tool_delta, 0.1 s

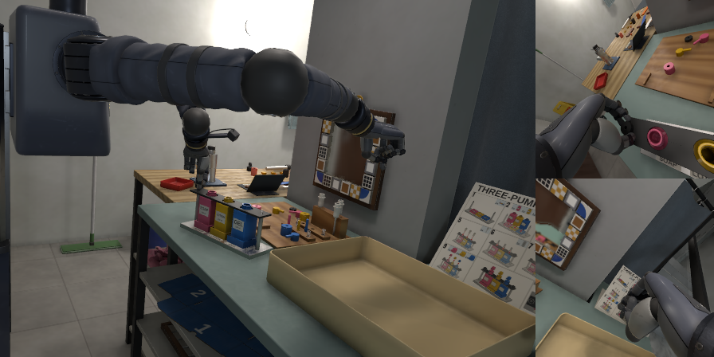R 294 162 999, 36 90 24, 77 -43 47, 0, tips 21 44 80, 18 47 124, 6 44 75, -10 40 66, -22 39 60. L -162 325 1247, 0 100 0, 3 0 -100, 21, tips 16 -29 124, 24 -66 125, 6 -64 125, -10 -41 66, -22 -39 59. Base. Camera 456, 3 22 97, 99 -12 0

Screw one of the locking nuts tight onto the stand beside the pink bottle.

R501500499t500500500i500501501m500500500r500500500l500499500 L499499500500500550484t499493498i500501500m500502499r500500497l501500497 B500500500
